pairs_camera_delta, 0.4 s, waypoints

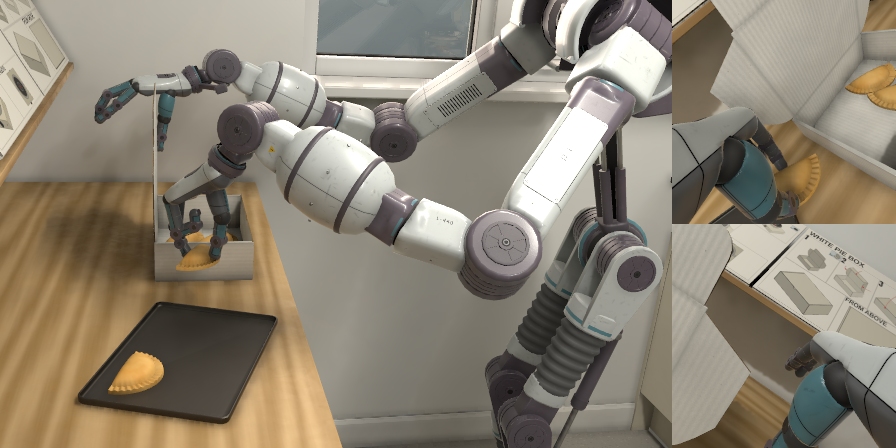R -460 -210 1812, -50 85 14, -80 -40 -44, 119, tips 21 -14 152, 30 130 154, 6 130 154. L -240 43 1419, 3 95 31, 97 4 -23, 19, tips 21 -30 153, 23 -83 155, 9 -56 79. Base. Camera 1507, 6 -94 -34

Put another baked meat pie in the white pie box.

R: position x=+0 y=+0 z=+0 thumb thumb_x=+0 thumb_y=+0 thumb_z=+0 index index_x=+0 index_y=+0 index_z=+0 middle middle_x=+0 middle_y=+0 middle_z=+0 | L: position x=+20 y=-63 z=+145 rotation rx=-1.3 ry=+13.4 rz=+1.0 grip=-16 thumb thumb_x=+1 thumb_y=-6 thumb_z=-1 index index_x=+0 index_y=+5 index_z=-1 middle middle_x=+0 middle_y=+0 middle_z=+0 | base forward=+0 left=+0 turn_left=+0.0
